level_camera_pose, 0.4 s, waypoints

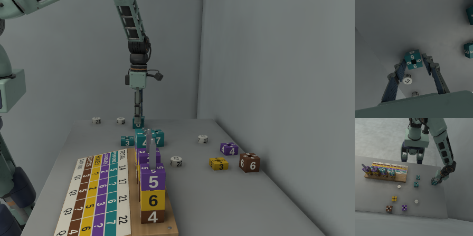R -142 351 1241, 0 100 0, 2 0 -100, 53. Base. Camera 1197, 1 27 96, 100 -4 0
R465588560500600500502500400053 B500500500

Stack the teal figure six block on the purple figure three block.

R465589560500600500503500400032
